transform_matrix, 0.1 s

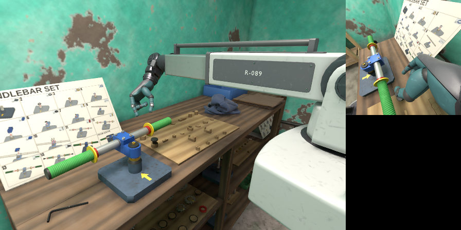R 626 184 159, -67 9 -73, 44 85 -29, 21, tips 15 19 122, 16 75 123, 6 36 87, -8 32 79, -18 32 71. Base. Camera -58 510 433, 77 -53 -36, -56 -83 2
matrix: -0.598 0.437 -0.672 0.626 0.517 0.851 0.092 0.184 0.612 -0.292 -0.735 0.159; gripper: 0.021; thumb: 0.015 0.019 0.122; index: 0.016 0.075 0.123; middle: 0.006 0.036 0.087; ring: -0.008 0.032 0.079; little: -0.018 0.032 0.071
base: 0.000 0.000 0.000

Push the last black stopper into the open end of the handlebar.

matrix: -0.614 0.478 -0.628 0.641 0.444 0.867 0.226 0.151 0.652 -0.140 -0.745 0.145; thumb: 0.015 0.020 0.122; index: 0.015 0.075 0.123; middle: 0.006 0.037 0.087; ring: -0.008 0.032 0.078
